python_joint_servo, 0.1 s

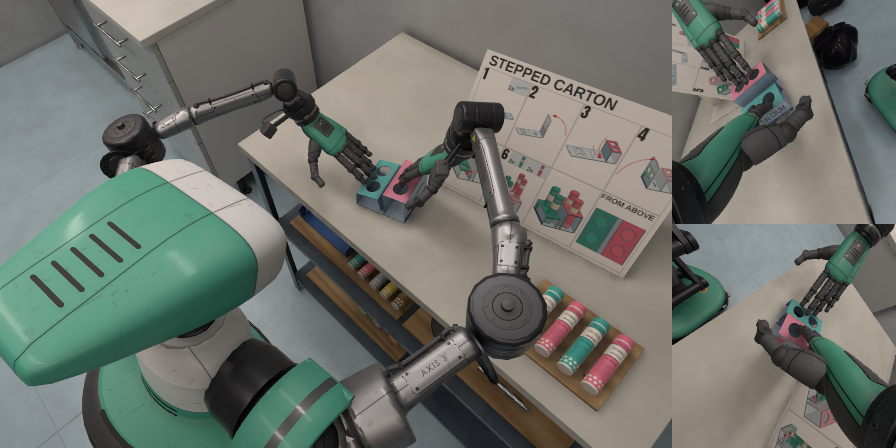R joints 114 25 -90 68 -71 85 128, 597 -87 98, 5 -34 -94, -8 93 -35, 62, tips 90 72 72, 27 143 96, 5 155 100, -18 145 97, -39 124 84. L joints 94 57 -74 95 104 -74 -41, 547 195 41, -2 12 -99, -23 97 12, 64, tips 90 -72 73, 27 -144 96, 5 -158 97, -18 -145 97, -39 -125 83. Torso joints 147. Base. Camera 59 -368 878, 37 44 -82, 65 -75 -10
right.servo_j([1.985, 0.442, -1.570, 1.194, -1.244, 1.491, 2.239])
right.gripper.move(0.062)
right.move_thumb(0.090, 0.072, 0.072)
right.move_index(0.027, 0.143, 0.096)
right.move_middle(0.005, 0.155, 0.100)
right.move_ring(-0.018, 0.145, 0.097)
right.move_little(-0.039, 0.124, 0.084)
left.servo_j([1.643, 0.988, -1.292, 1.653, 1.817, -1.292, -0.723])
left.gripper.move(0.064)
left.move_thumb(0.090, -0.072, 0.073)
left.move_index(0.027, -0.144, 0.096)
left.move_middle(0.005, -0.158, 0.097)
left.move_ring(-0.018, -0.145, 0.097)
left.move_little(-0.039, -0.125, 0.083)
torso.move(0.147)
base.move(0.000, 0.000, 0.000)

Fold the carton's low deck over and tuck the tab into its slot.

right.servo_j([1.989, 0.414, -1.597, 1.174, -1.268, 1.514, 2.243])
right.gripper.move(0.047)
right.move_thumb(0.091, 0.072, 0.072)
right.move_middle(0.006, 0.144, 0.112)
right.move_little(-0.039, 0.125, 0.083)
left.servo_j([1.643, 0.986, -1.300, 1.641, 1.806, -1.308, -0.728])
left.gripper.move(0.049)
left.move_middle(0.006, -0.149, 0.106)
